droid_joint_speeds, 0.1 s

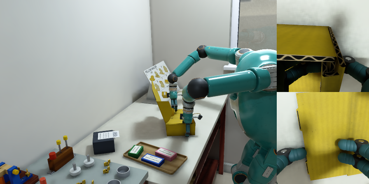R joints 92 67 -105 90 108 -52 -65, 491 -279 5, -2 16 -99, -13 98 16, 47, tips 0 -33 130, 12 30 131, -12 30 130. L joints 94 43 -98 110 75 -65 8, 404 76 -1, 8 0 -100, -13 99 -1, 4, tips 0 14 127, 12 -7 126, -12 -7 128. Torso joints 466. Base. Camera 393 1382 693, 20 -93 -30, -98 -18 -7

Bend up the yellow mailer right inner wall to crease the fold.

[0.03, -0.01, 0.00, 0.09, -0.05, 0.01, 0.12, 0.72, 0.000, 0.000, 0.000, 0.000, 0.000, 0.000, 0.000, 0.000, 0.000, 0.00, 0.00, 0.00, 0.00, 0.00, 0.00, 0.00, 1.00, 0.000, 0.000, 0.000, 0.000, 0.000, 0.000, 0.000, 0.000, 0.000, 0.000, 0.000, 0.000, 0.00]
